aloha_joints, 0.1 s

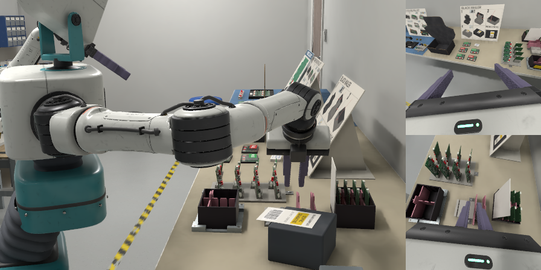R joints 97 56 -94 93 -67 61 -33, 554 -189 105, 24 53 -81, 91 -42 0, 20. L joints 111 121 -41 140 -61 91 24, 264 387 316, 79 -5 -61, -6 -100 0, 128. Torso joints 311. Base. Camera 16 -1184 474, 30 93 -22, 95 -31 -2
[1.941, 2.119, -0.711, 2.441, -1.061, 1.581, 0.414, 1.00, 1.689, 0.982, -1.641, 1.617, -1.171, 1.056, -0.585, 0.16, 0.311, 0.000, 0.000, 0.000]

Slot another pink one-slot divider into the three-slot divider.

[1.941, 2.119, -0.711, 2.441, -1.060, 1.581, 0.414, 1.00, 1.672, 0.968, -1.640, 1.578, -1.173, 1.050, -0.611, 0.16, 0.311, 0.000, 0.000, 0.000]
